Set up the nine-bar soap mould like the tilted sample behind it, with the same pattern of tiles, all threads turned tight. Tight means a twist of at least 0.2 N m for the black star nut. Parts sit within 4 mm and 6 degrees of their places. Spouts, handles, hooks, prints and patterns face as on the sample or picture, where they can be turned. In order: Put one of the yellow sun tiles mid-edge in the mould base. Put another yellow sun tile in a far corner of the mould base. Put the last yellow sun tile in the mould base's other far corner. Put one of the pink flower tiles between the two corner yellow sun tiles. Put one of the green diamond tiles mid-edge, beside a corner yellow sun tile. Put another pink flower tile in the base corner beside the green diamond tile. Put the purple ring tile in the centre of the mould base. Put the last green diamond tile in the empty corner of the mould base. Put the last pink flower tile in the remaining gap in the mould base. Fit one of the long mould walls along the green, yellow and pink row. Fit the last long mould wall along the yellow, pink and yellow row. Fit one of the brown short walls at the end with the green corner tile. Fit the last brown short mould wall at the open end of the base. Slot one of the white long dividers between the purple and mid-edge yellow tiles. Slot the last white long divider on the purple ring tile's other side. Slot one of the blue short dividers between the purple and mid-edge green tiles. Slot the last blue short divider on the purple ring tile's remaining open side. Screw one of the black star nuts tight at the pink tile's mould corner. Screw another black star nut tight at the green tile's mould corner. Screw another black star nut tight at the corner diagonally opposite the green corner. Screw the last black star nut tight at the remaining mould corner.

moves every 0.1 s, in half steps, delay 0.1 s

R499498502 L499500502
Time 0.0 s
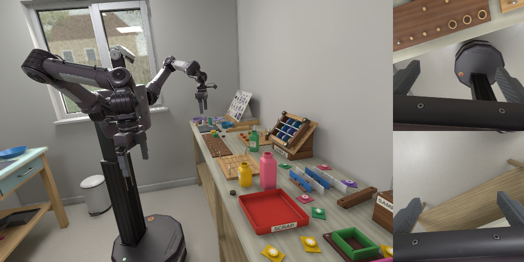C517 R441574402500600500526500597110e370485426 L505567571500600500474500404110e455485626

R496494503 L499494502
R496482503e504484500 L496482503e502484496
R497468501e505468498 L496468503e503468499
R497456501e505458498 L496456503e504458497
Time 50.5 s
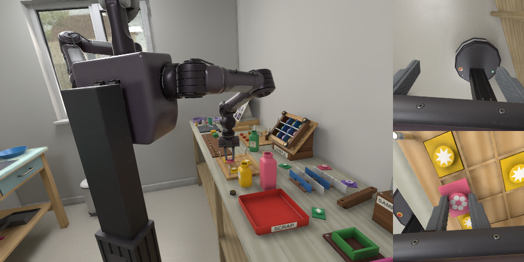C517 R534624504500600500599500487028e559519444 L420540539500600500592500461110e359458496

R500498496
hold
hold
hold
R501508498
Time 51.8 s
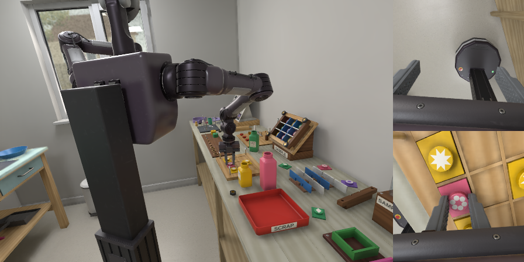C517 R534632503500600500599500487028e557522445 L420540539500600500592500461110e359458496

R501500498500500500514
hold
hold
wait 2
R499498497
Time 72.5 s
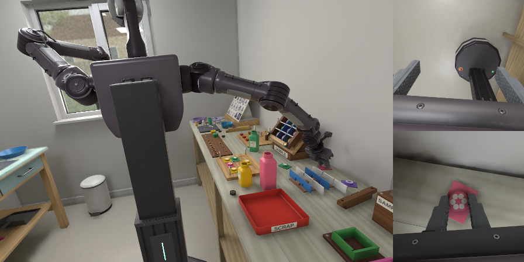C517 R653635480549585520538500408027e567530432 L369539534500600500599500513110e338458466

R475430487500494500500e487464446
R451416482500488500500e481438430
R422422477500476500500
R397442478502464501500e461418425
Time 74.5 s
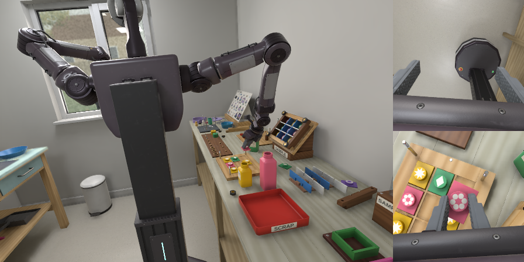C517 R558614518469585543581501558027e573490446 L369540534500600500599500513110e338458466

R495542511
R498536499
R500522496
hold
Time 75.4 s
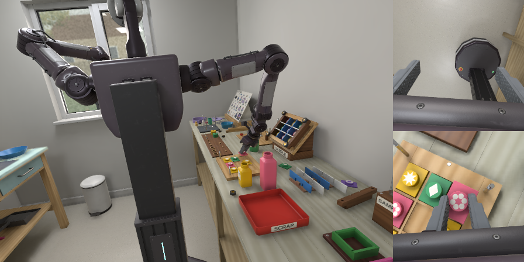C517 R556624522467585542579500562027e575498455 L369540534500600500599500513110e338458466

R497520496
R498522499
R499524497
R499520497
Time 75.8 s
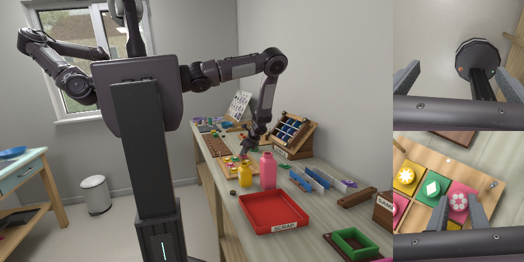C517 R556628522467585542579500562027e575501458 L369539534500600500599500513110e338458466

R499512497
hold
hold
R498498499500500500515
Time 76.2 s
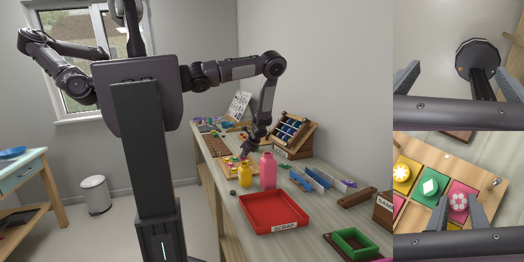C517 R556631522467585542579500562027e575503460 L369539534500600500599500513110e338458466

hold
hold
hold
hold
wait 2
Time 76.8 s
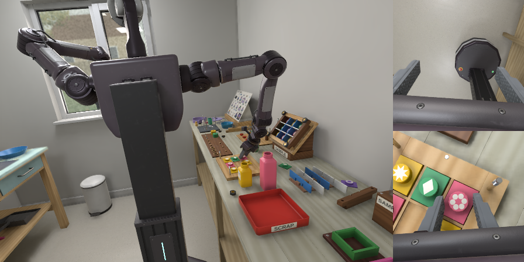C517 R556631522467585542579500562042e575503460 L369539534500600500599500513110e338458466

hold
R499476497
R503454495
R522446478496498498500
R546450456494496495500e492460453
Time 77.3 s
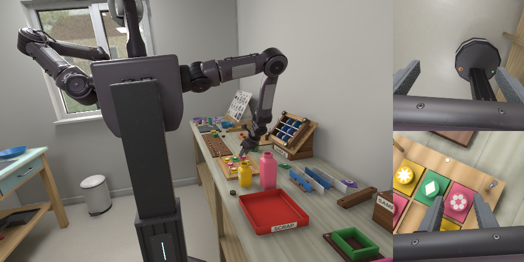C517 R557627522467585542579500562042e575499457 L369540534500600500599500513110e338458466

R572464436489494490500e490464457
R588480421484492487500
R598494415479490483500
R601500414479488480500
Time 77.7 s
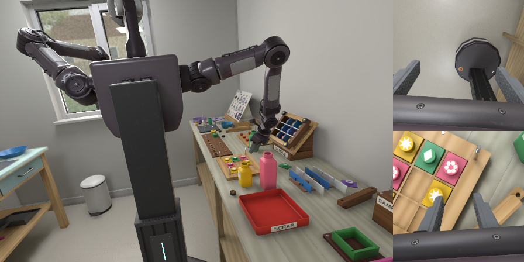C517 R571619509472590533576500565042e573491448 L369539534500600500599500513110e338458466

R601500414477488479500
R602500412476488477500
R602500412477488475500
R603500410477488475500e502502514
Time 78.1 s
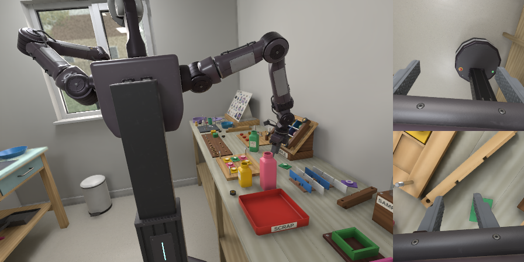C517 R594619491484598515570500572042e572487451 L369540534500600500599500513110e338458466

R603498410479486474500e503506513
R604498413479486474500e504512518
R604498413479488474500
R603498415479488474500
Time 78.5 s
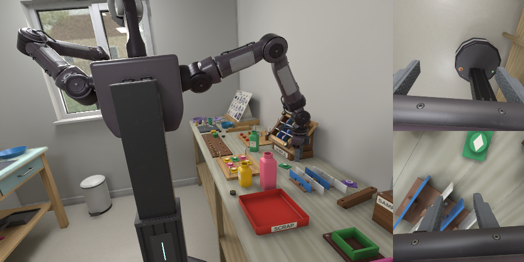C517 R617619472503600498562500578042e573488454 L369539534500600500599500513110e338458466

R602496417482488473500
R602496417485490477500
R597500419487492480500
R585504428489492481500
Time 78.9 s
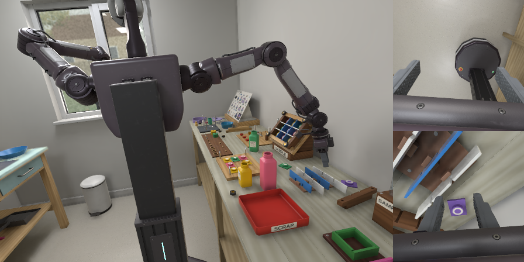C517 R641619453521597485555501583042e574494459 L369539534500600500599500513110e338458466

R561508450494494486500
R538510470497498492500
R514506485
hold
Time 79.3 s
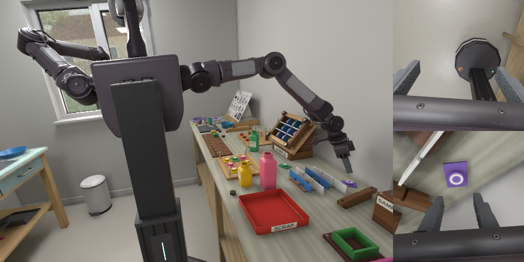C517 R655621442531593481552500586042e575505463 L369539534500600500599500513110e338458466

hold
hold
R499514497500498500500
R497534496
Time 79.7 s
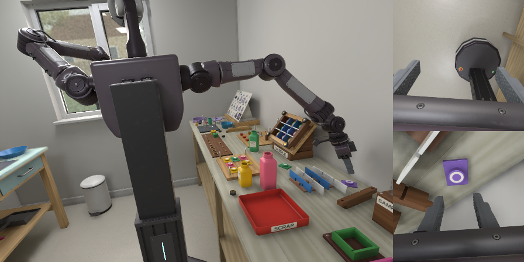C517 R655621441532593481552500585042e575506463 L369540534500600500599500513110e338458466

R496548498
R499552497e493566510
R497544496
R498532490
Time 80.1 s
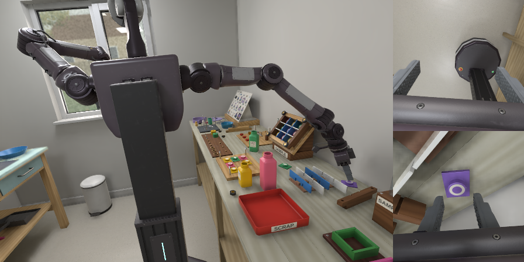C517 R655630442532593481551500586042e575517467 L369540534500600500599500513110e338458466

R497516496
hold
hold
hold
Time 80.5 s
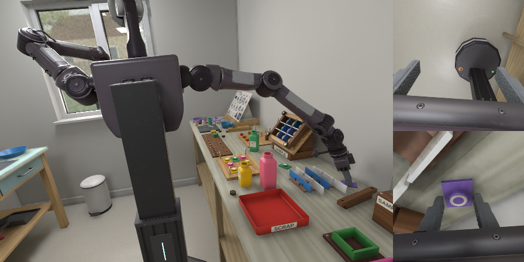C517 R655635441532593481551500586042e574522466 L369539534500600500599500513110e338458466

R498498499500500500481
hold
hold
hold
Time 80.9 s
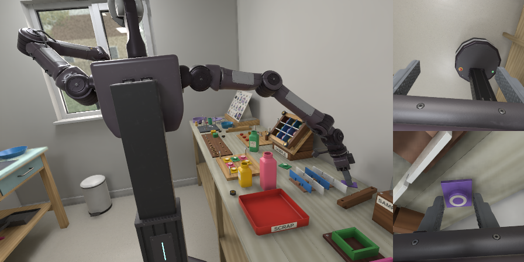C517 R655635441532593481551500586041e574522466 L369540534500600500599500513110e338458466

hold
hold
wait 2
R499476497
R496450498
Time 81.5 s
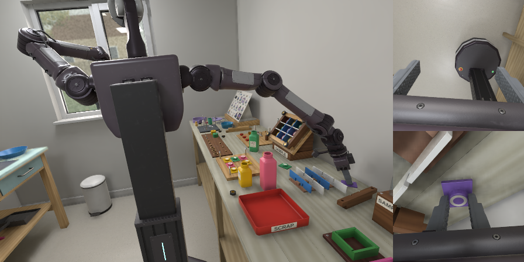C517 R655635441531593481551500586027e574522466 L369539534500600500599500513110e338458466

R483424507501504498500
R460412518500508500500
R432420533500512500500
R408442550500516500500
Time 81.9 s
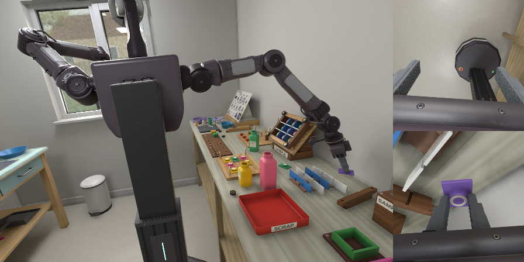C517 R650618444532593480555500584027e575501464 L369539534500600500599500513110e338458466

R396468560499520502500
R394486561499524502500
R391496562500526500500
R389498561500528500500
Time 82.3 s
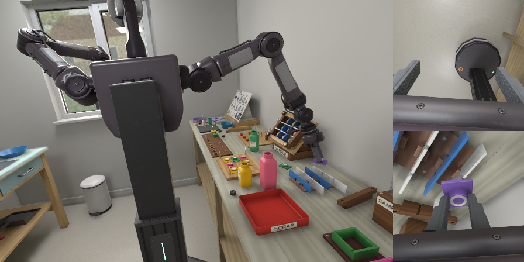C517 R627612457528593475567500574027e572484460 L369540534500600500599500513110e338458466

R390500559499530502500
R388500558500530500500
R387500560500530500500
R389500561500530500500
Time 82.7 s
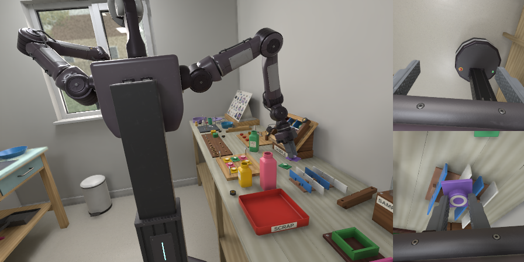C517 R603612471522593469582500558027e571482460 L369539534500600500599500513110e338458466

R391500562500530500500
R389500561499530502500
R390500559499530502500
R390500559500528500500
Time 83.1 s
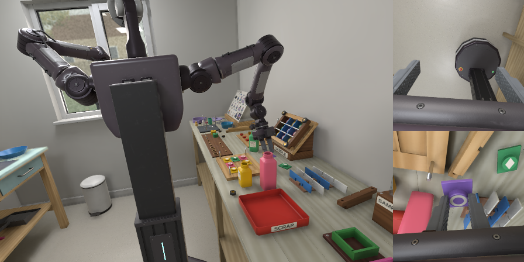C517 R579612485514593465593500538027e573489462 L369540534500600500599500513110e338458466

R389506561500524500500
R392514560500522500500
R404530553500520500500
R420542545500514500500
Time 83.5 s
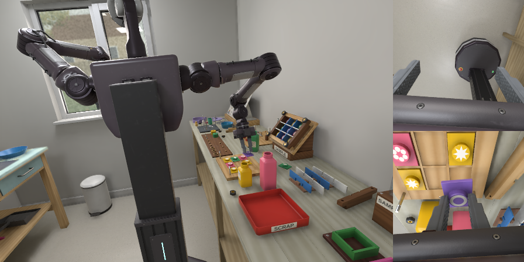C517 R556614499507593463598500520027e575504469 L369539534500600500599500513110e338458466

R449544526500508500500
R478538509
R493522501
R499506497503500499500
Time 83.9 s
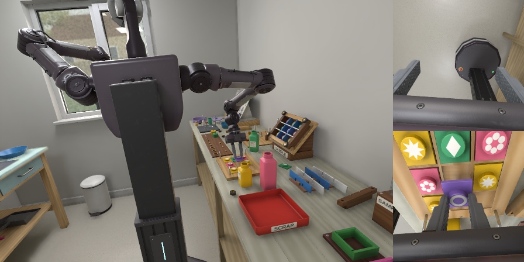C517 R546624504505592462599500515027e572520476 L369540534500600500599500513110e338458466

hold
hold
R499506497
R499516497
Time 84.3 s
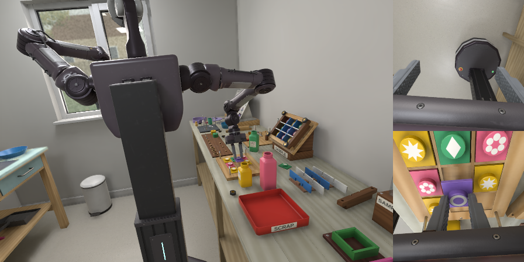C517 R547624504506593463599500515027e572520476 L369539534500600500599500513110e338458466

R499522497
R496524498
R496522498
R499520497
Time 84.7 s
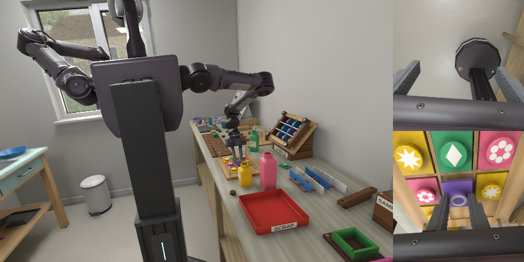C517 R546629504506593463599500515027e572523477 L369540534500600500599500513110e338458466

R499512497
hold
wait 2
R499500497
R498496499
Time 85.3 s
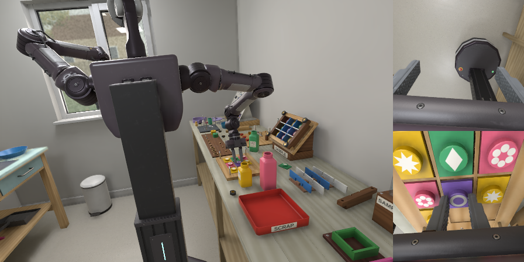C517 R546631504506593463599500515027e571524477 L369540534500600500599500513110e338458466

R497496501
R498496504
R499500502500502500500
R498504499
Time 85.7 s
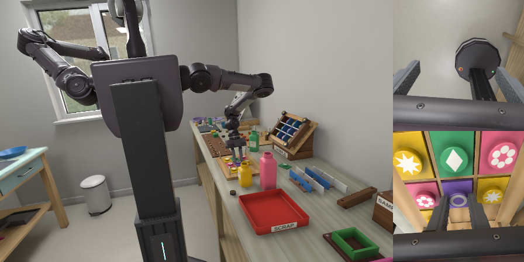C517 R546630505506593463599500515027e571525477 L369539534500600500599500513110e338458466

hold
hold
R499500497500500500515
hold
hold
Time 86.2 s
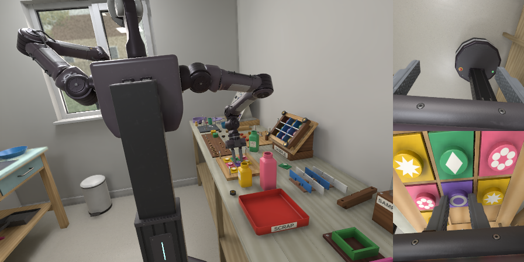C517 R546631505505593463599500514027e571525478 L369539534500600500599500513110e338458466

hold
hold
hold
R499476497
R504456497502500501500
